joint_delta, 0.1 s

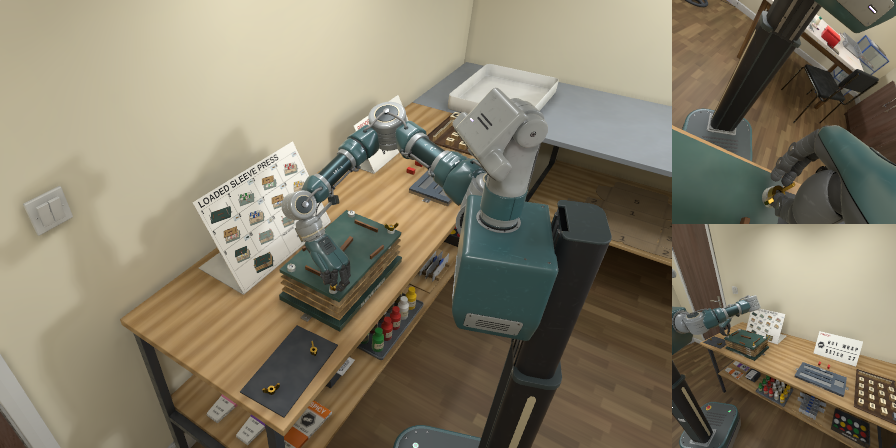R joints 101 42 -116 104 -48 75 78, 394 -95 150, 0 -1 -100, -87 49 0, 10, tips 10 36 123, 23 60 126, 7 62 126, -10 40 65, -22 39 58. Torso joints 709. Base. Camera 157 810 1062, 20 -76 -61, -97 -25 0

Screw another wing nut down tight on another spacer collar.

R512566484549491377655502t505497501i500500500m500498500r500500500l500500500 B500500500
